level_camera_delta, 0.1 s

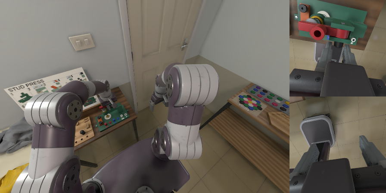R 91 547 369, 0 100 0, 86 0 52, 94. L -237 580 383, -5 100 8, 85 0 53, 27. Base. Camera 742, 0 77 64, 100 0 0

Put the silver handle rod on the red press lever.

R500500500500500500500 L490473491501499501500 B500500500
